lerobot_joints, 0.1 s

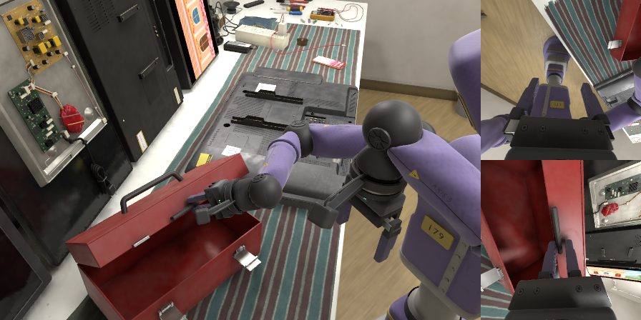R joints 65 60 -61 108 18 -98 8, 441 -349 278, 53 -68 -51, 15 -52 84, 14. L joints 124 7 -75 71 114 -115 73, 328 -12 456, 0 0 -100, 0 -100 0, 68. Torso joints 405. Camera 668 237 890, -39 -68 -62, -87 49 1
{"right_j1.pos": 64.6, "right_j2.pos": 60.2, "right_j3.pos": -61.0, "right_j4.pos": 107.7, "right_j5.pos": 17.6, "right_j6.pos": -98.0, "right_j7.pos": 8.4, "right_grip.pos": 21, "left_j1.pos": 123.5, "left_j2.pos": 7.5, "left_j3.pos": -75.4, "left_j4.pos": 70.7, "left_j5.pos": 114.3, "left_j6.pos": -115.4, "left_j7.pos": 72.7, "left_grip.pos": 100, "t1.pos": 404.8}

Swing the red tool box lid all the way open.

{"right_j1.pos": 69.6, "right_j2.pos": 63.9, "right_j3.pos": -54.8, "right_j4.pos": 100.1, "right_j5.pos": 29.1, "right_j6.pos": -91.3, "right_j7.pos": -1.3, "right_grip.pos": 21, "left_j1.pos": 123.6, "left_j2.pos": 7.6, "left_j3.pos": -75.4, "left_j4.pos": 70.8, "left_j5.pos": 114.3, "left_j6.pos": -115.4, "left_j7.pos": 72.7, "left_grip.pos": 100, "t1.pos": 404.8}
